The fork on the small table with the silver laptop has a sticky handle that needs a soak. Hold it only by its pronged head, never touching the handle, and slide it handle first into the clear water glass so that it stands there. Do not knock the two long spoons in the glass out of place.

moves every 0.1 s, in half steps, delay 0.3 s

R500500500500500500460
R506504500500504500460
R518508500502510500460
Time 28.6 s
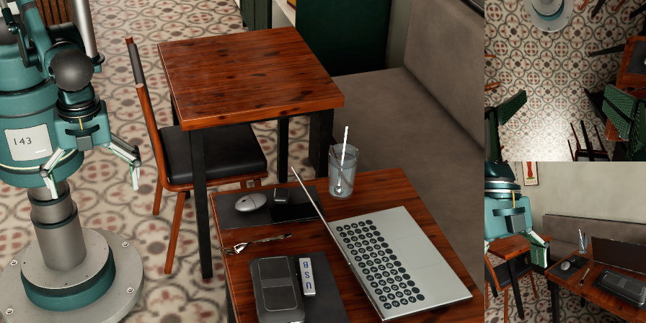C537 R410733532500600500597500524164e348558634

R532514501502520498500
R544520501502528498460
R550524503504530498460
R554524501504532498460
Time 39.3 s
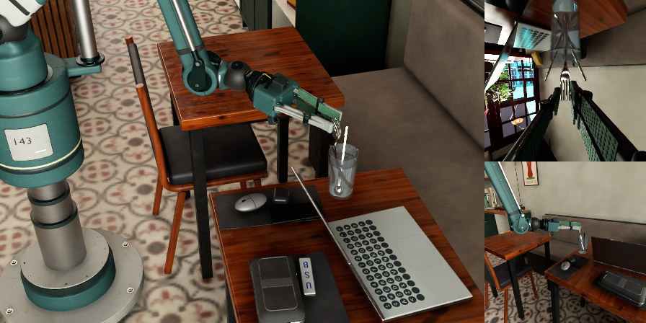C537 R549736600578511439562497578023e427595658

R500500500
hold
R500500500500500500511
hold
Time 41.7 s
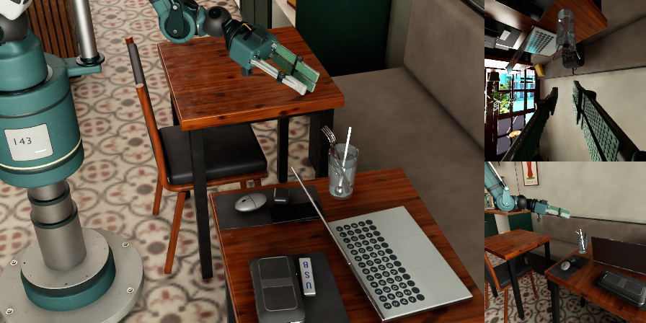C537 R532712613575529440563498578034e392567669

R500500500
hold
hold
hold
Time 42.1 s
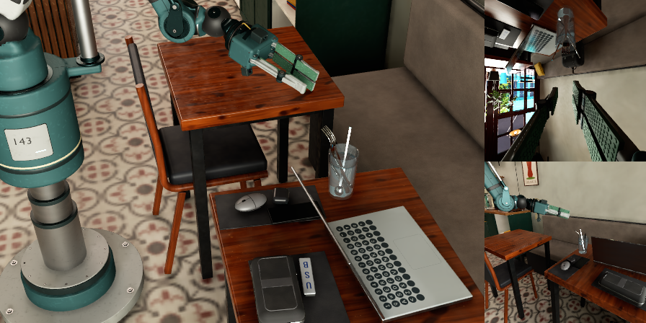C537 R532712613575528440563498578034e392567669

hold
hold
hold
hold
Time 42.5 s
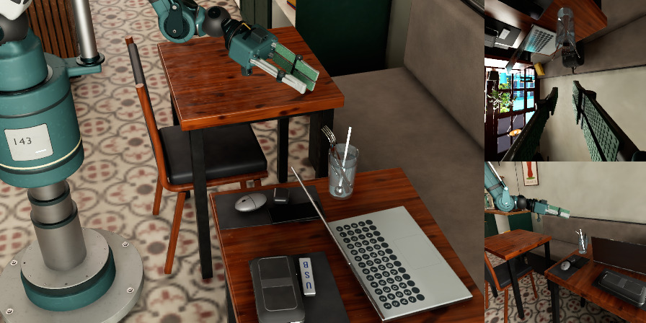C537 R532712613575528440563498578034e392567669

hold
hold
hold
hold
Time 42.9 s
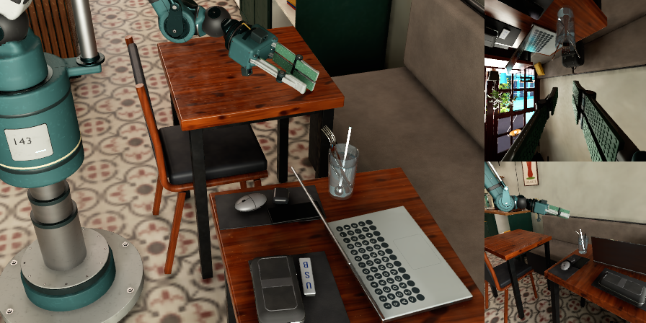C537 R532712613575528440563498578034e392567669

done
